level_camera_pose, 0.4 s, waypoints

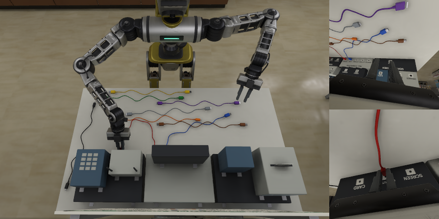R -246 1026 271, -1 82 -58, 100 0 -1, 12. L 391 886 496, -21 80 -55, 93 0 -36, 28. Base. Camera 1864, -1 90 44, 100 1 0
R439757318499582442600500499012 L598722374479580445593500464028 B500500500

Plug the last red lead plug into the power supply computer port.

R438756315499582442600500499000
